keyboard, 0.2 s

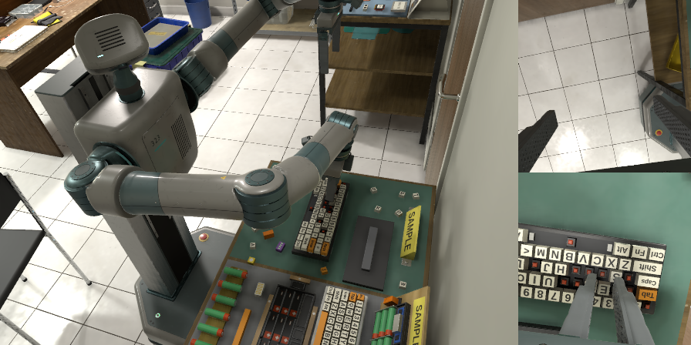R 97 926 817, -10 99 3, 34 0 94, 23. L 144 704 1206, 0 100 0, -38 0 -93, 128. Base. Camera 972, -9 70 71, 99 13 0

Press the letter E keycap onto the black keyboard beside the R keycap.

R> d6 r5 s1 k2 l4
